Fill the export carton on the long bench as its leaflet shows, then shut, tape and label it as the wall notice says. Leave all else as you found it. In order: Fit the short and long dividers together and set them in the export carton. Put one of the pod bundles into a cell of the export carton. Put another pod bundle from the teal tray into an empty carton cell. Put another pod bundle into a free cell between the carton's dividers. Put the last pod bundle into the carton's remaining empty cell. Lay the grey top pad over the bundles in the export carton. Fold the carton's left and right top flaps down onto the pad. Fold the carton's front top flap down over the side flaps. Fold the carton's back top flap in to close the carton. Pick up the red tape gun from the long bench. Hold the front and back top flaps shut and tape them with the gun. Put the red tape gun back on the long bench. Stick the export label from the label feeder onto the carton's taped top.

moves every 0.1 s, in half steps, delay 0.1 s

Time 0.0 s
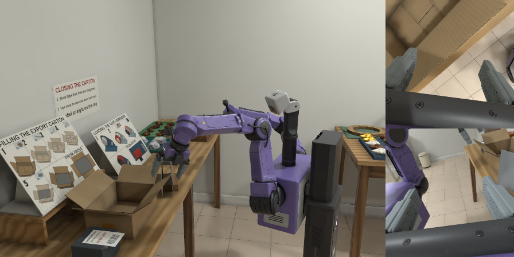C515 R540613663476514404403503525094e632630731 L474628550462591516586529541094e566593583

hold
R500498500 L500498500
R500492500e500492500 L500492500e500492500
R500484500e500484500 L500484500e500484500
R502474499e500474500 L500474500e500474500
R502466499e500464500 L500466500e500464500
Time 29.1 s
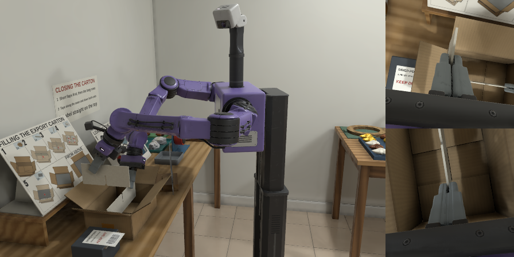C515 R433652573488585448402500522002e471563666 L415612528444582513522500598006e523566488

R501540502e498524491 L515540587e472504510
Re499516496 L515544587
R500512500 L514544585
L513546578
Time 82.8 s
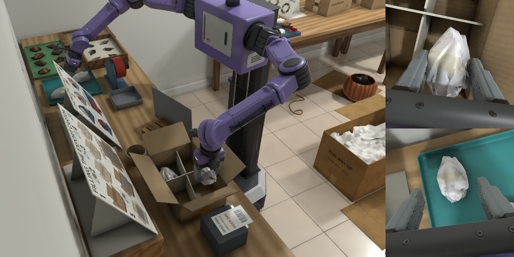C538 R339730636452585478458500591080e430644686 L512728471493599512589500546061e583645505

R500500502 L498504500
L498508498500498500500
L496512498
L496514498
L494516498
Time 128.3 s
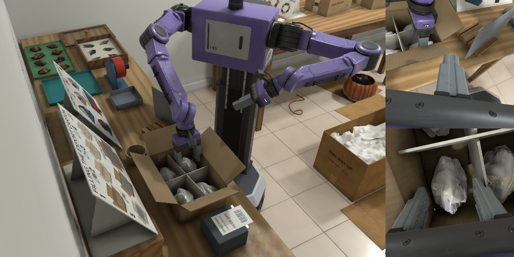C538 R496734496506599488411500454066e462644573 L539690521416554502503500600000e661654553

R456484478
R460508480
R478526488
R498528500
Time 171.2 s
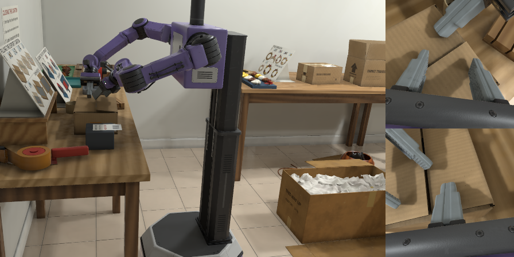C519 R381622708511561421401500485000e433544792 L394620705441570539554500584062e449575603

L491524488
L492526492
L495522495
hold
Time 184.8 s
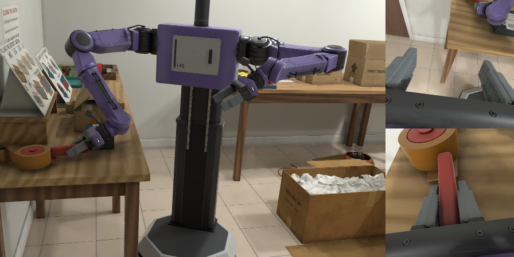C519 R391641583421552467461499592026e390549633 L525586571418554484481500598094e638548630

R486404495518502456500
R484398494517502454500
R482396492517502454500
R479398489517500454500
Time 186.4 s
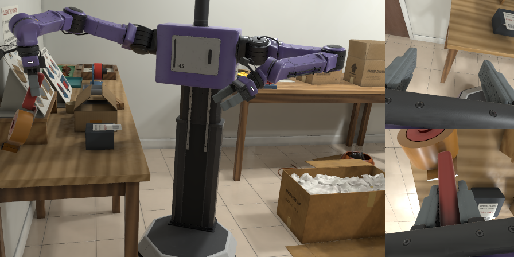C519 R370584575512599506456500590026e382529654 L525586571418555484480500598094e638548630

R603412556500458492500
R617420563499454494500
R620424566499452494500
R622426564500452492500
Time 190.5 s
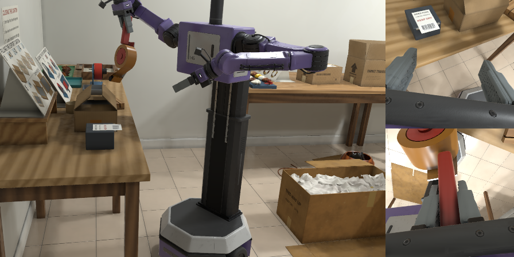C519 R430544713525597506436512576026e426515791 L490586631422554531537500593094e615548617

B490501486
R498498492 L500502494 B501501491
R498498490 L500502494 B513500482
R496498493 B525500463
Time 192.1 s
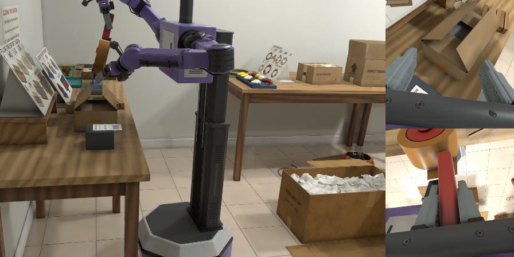C519 R400544744526597494477512597026e430515815 L418586644444555563575500567094e526548576

hold
hold
hold
L498500500
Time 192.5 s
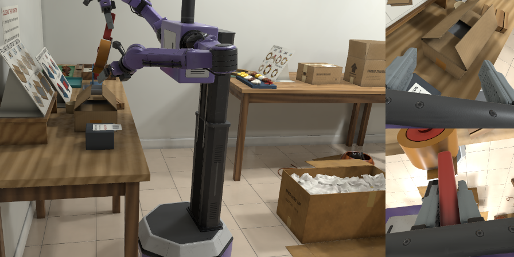C519 R401544743525597494476512596026e430515814 L419586644444554562574500567094e527548576

hold
hold
hold
hold
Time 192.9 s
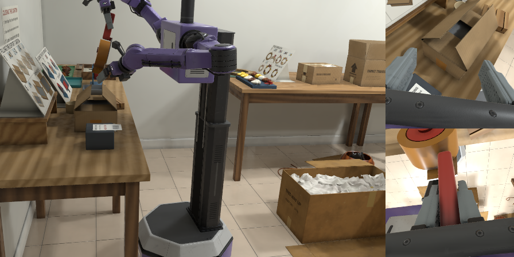C519 R401544743525597494476512596026e430515814 L419586644444554562574500567094e527548576

R482504503 L491506521498500499500
R465512507 L481512546497502497500
R438522509 L465522581495502495500
R415532513 L451530607492504494500
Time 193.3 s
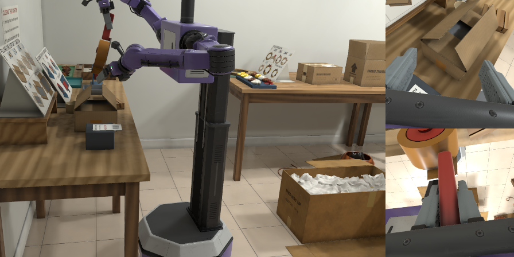C519 R397545744525597494476512596026e429515814 L417587650445556562575500566094e520551575

R401538515 L442534628490504494500
R397540518 L438536638490504492500e324560522
R411534516 L439536641490502492500
R431526513 L439534641490502492500
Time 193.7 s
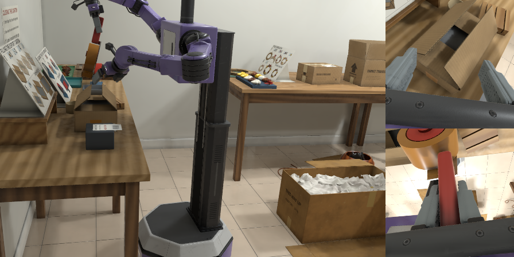C519 R383551746526596494477512596026e424515809 L408593667449561561577500564094e493560577

R458514506 L441534641490502494500
L441534641490504494500
L445534634490504494500
L449532624490502494500e381518600
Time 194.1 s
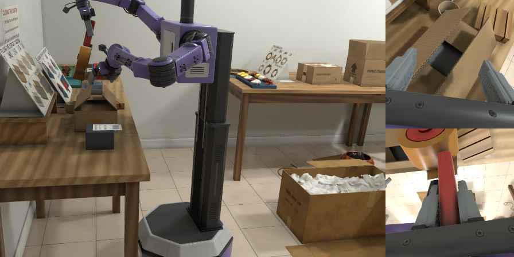C519 R375554747525597495476512596026e422515807 L397599693453567558578500563094e467565590

L456528604492502494500
R502496500498500500500 L465522583495502495500
L478514553
L490506525498500499500
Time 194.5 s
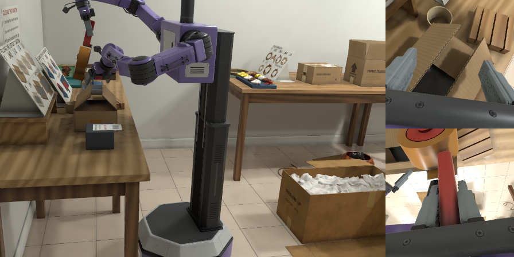C519 R375554748525597494476512596026e422515807 L391603707456570556579500562094e454567603

hold
hold
hold
hold
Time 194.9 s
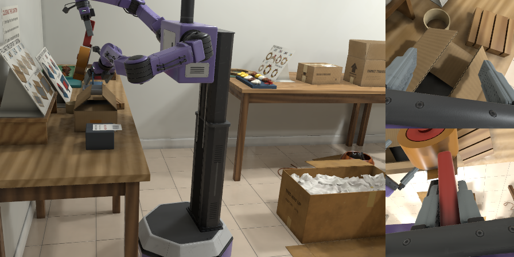C519 R375554747525597494476512596026e422515807 L390603709456571555578500562094e453566604

L500514502
L499530504500498500497
L499544504500494500500
L499548504500490500496
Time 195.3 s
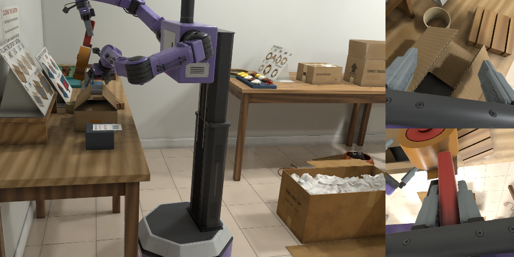C519 R375554748525597494476512596026e422515807 L390607709456571555578500563091e453568605

L501548504500488500500
R501496496 L501546504500488502493
R504498476 L501546506500484500500
R506502451500498498500 L501546506500480500487
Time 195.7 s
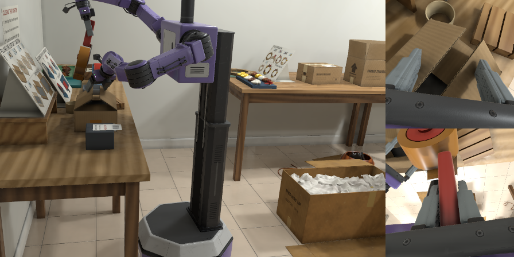C519 R376554747525597494476512596026e422515807 L390614710452570552573500568082e454572606

R512504417499496496500 L501540506500472500500
R516506391501496496500 L503534505500466500493
R521502371 L503528505500466500500
R525498362500500498500 L503526505500470498500
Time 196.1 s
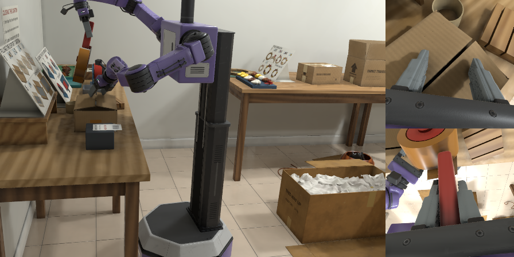C519 R378555732527596495475512596026e416512798 L390620711444570544561500579061e454577610

R526496359 L503526503500480498500
R528494359 L503526503e503522514
R527494361 L502522501
R528494359 L502516501
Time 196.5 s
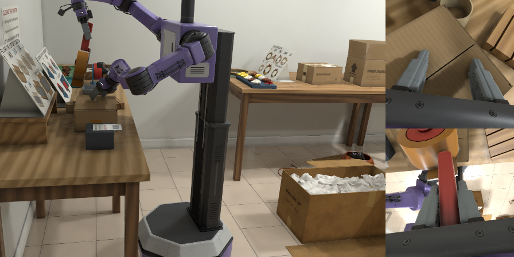C519 R382555709528596495475512596026e411510783 L390622711440570539554500584062e454580612

R530496360500500498500
R532498360499500496500
R537502363500500494500
R541504362500500492500
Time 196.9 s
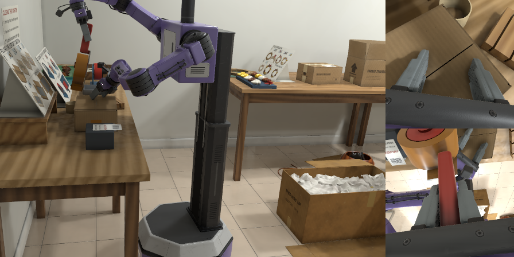C519 R388554687530595496475512596026e408510764 L390622711440570539554500584062e454580612

R546508364501500487500
R551512367502500485500
R555522375501500481500
R555532383501500481500
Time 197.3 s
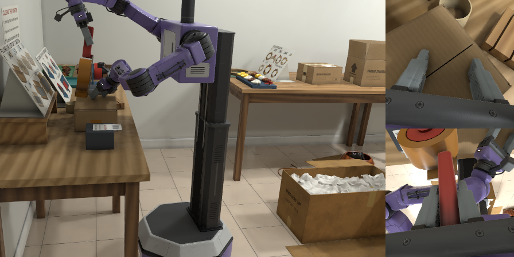C519 R396556666537593497475512596026e409514743 L390622711440570539554500584062e454580612

R550548411499500482500
R540564445498500484500
R528570479497502486500
R517568502498502490500
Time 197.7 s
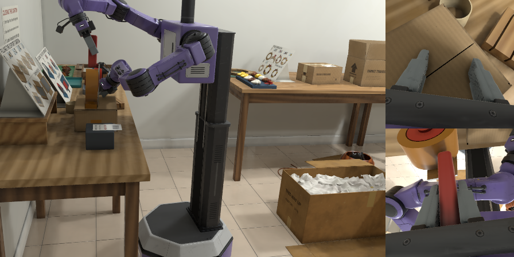C519 R403566654545589497476515596026e410521733 L390622711440570539554500584062e454580612

R509546510
R504524507497500497500
hold
hold
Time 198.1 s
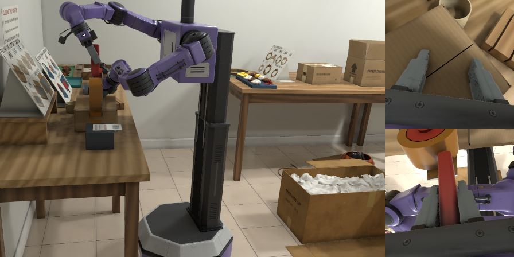C519 R405572655548588496477516596026e407524736 L390622711440570539554500584062e454580612

R496498501500500498500
hold
hold
hold
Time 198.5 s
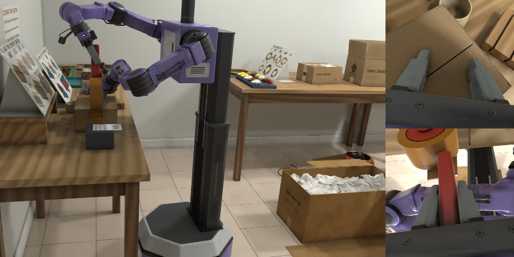C519 R405572655548587496478516596026e407525735 L390622711440570539554500584062e454580612

R497518503
R498540507
R497560511500502500500
R495564514
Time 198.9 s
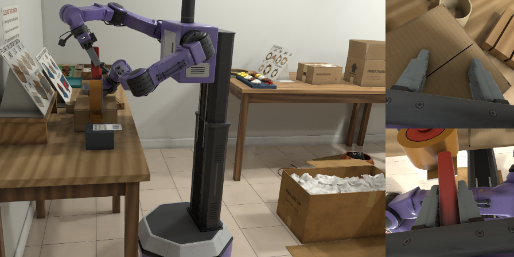C519 R405578656548588496478516596026e406527737 L390622711440570539554500584062e454580612

R494552518
R495536522
R493516529
R491500531
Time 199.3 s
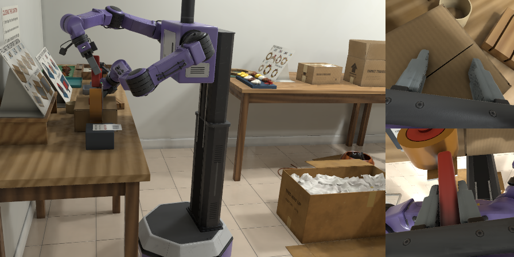C519 R404584659548588496478516596026e404530740 L390622711440570539554500584062e454580612

R491484531498502499500
R492472527
R493462522500500500500
R492456518502500500500
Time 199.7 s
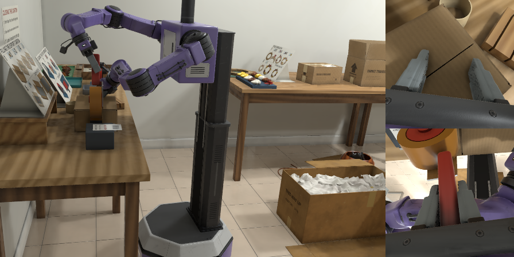C519 R403581662549587492479520596026e402529746 L390622711440570539554500584062e454580612

R494454516502500500500
R494454516502500500500
R494458518502500500500 L498516500
R494464518502500500500
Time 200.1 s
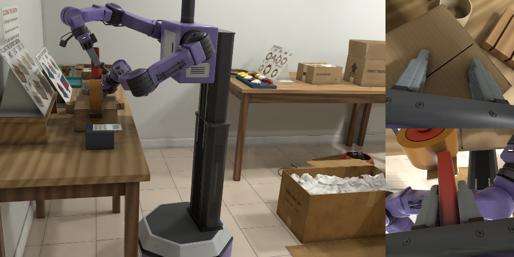C519 R403574664549586490479523595026e402526749 L390622711440570539554500584062e454580612

R495468520500500500500
R495470520
R493472522502500500500
R492476525502500500500
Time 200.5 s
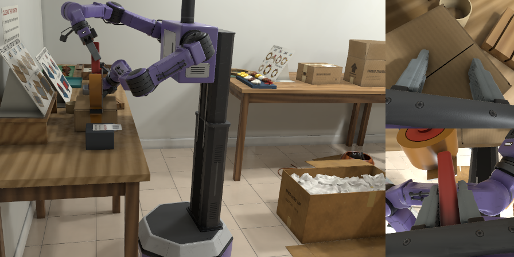C519 R402568667550586487479526594026e402524753 L390622711440570539554500584062e454580612

R493484529502500500500
R491490529500500500500
R489496532500500500500
R489498536500500500500
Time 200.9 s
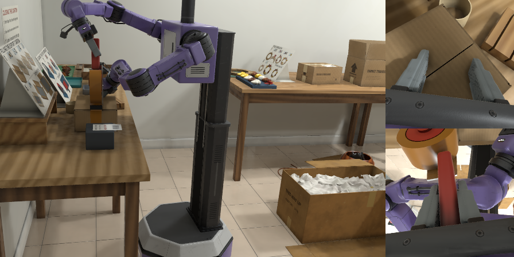C519 R402567670550585486480527594026e402523757 L390622711440570539554500584062e454580612

R488502542500500500500
R489504546498500499500 L500514498497498497480
R488504549496500499500 L508500498
R486504549493500498500 L518488497498500499461
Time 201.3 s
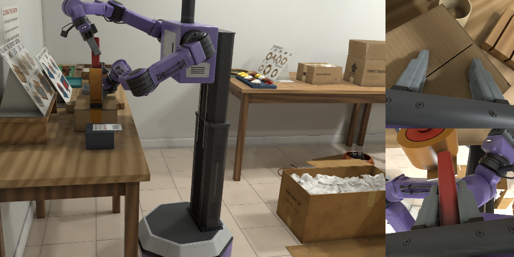C519 R400567677550585485480529594026e402523764 L391622711440570539554500584042e454580612

R487504547 L538484496
R490506544493500498500 L554482494500500500485
R493506539 L566488491
R493506537494500500500 L568494491500500500495
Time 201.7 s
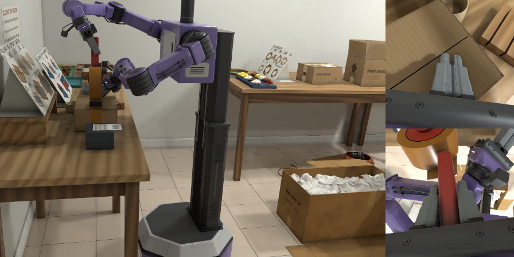C519 R398567684551584481480533592026e402525772 L398620711440570538554500584005e455579609

R493506537496500499500 L556504494
R490506540493500498500 L540514496
R489508552491500498500 L527524499
R486512567487500497500 L516528500
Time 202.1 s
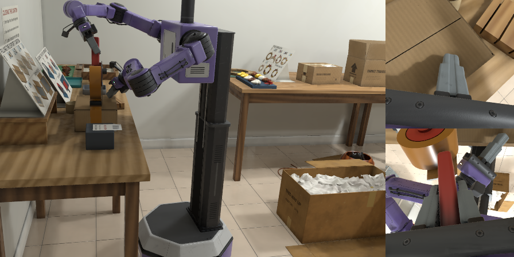C519 R397568691552582477480538591026e403526780 L406621710440570538554500584000e457580607

R482516583483500496500 L509522502
R481518594480500495500
R476520601480498495500
R475522603480498495500
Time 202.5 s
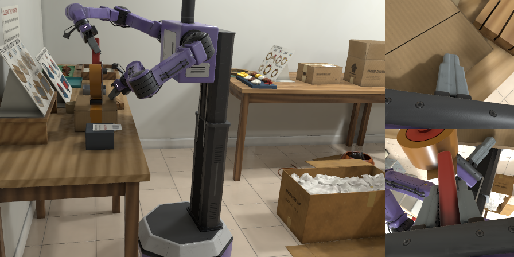C519 R394570704554577467482549585026e406531795 L407622710439569539554500584000e458581607

R475522603480500495500
R476524601480500495500
R476526601481500497500
R476530601479500497500
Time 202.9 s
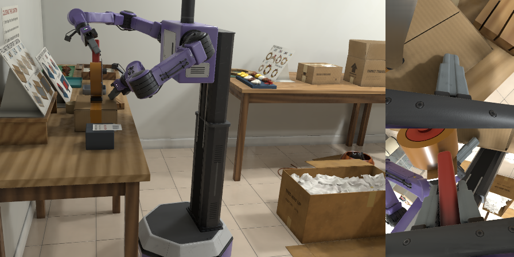C519 R391573721557570457483561578026e413537808 L407622710439569539554500584000e458581606

R476532601479500497500
R476532599478500495500
R476532599480500495500
R476532599481500497500
